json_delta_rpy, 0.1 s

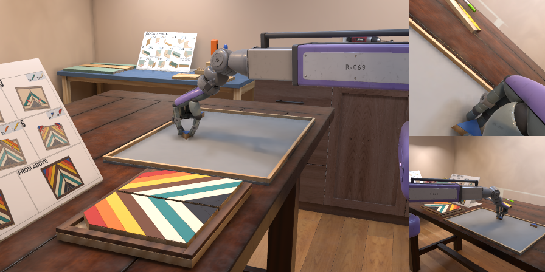R 714 -219 27, 1 0 -100, 100 -3 1, 16, tips 15 30 123, 24 60 122, 6 61 123, -8 32 78, -18 32 70. Base. Camera 209 1059 392, 32 -91 -27, -94 -33 1

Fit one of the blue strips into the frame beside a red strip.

{"arm": {"position": {"x": 0.4, "y": -0.4, "z": 2.1}, "grip": 0.00, "thumb": {"thumb_x": 0.5, "thumb_y": 1.9, "thumb_z": -1.2}, "little": {"little_x": 0.4, "little_y": -0.2, "little_z": -1.1}}}
